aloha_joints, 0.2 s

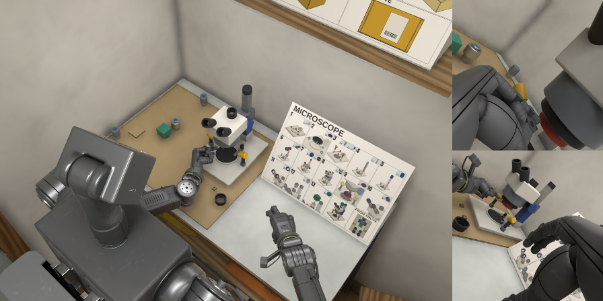R joints 23 63 -50 124 51 -23 5, 442 -129 156, 27 32 -91, 58 70 42, 64, tips 12 1 105, 20 77 105, 6 78 106, -8 34 56, -18 33 50. L joints 6 16 -26 84 101 45 8, 588 221 97, 96 -27 -4, -27 -96 -1, 0, tips 18 -37 68, 15 -38 104, 5 -36 63, -8 -34 55, -19 -33 50. Torso joints 775. Base. Camera -112 -426 1278, 47 40 -78, 64 -76 0
[0.101, 0.275, -0.462, 1.457, 1.767, 0.790, 0.134, 0.00, 0.018, -0.037, 0.068, 0.015, -0.038, 0.104, 0.005, -0.036, 0.063, -0.008, -0.034, 0.055, -0.019, -0.033, 0.050, 0.399, 1.100, -0.872, 2.164, 0.896, -0.410, 0.086, 0.79, 0.012, 0.001, 0.105, 0.020, 0.077, 0.105, 0.006, 0.078, 0.106, -0.008, 0.034, 0.056, -0.018, 0.033, 0.050, 0.775, 0.000, 0.000, 0.000]

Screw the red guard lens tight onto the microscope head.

[0.102, 0.275, -0.463, 1.457, 1.767, 0.791, 0.134, 0.00, 0.016, -0.030, 0.093, 0.012, -0.063, 0.109, 0.005, -0.037, 0.063, -0.008, -0.034, 0.055, -0.019, -0.033, 0.050, 0.399, 1.100, -0.872, 2.164, 0.896, -0.410, 0.086, 0.79, 0.012, 0.002, 0.105, 0.020, 0.078, 0.105, 0.006, 0.078, 0.106, -0.008, 0.034, 0.056, -0.018, 0.033, 0.049, 0.775, 0.000, 0.000, 0.000]
